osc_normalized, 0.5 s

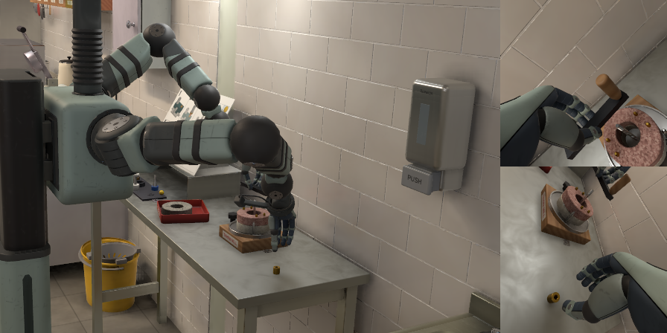R 449 -198 825, -1 0 -100, 71 71 0, 33, tips 12 16 104, 18 62 105, 4 62 105, -10 62 102. L 513 36 900, 4 -13 -99, -100 -1 -4, 11, tips 14 -25 104, 19 -49 106, 4 -49 105, -10 -47 102. Base. Camera -336 -1463 1394, 47 85 -25, 88 -47 5

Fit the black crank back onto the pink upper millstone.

[0.003, 0.003, -0.002, 0.000, 0.000, 0.000, 0.18, 0.000, 0.000, 0.000, 0.000, 0.000, 0.000, 0.000, 0.000, 0.000, 0.000, 0.000, 0.000, -0.051, -0.196, -0.066, -0.026, -0.006, -0.115, 1.00, 0.000, 0.000, 0.000, 0.000, 0.000, 0.000, 0.000, 0.000, 0.000, 0.000, 0.000, 0.000, 0.000, 0.000, 0.000]
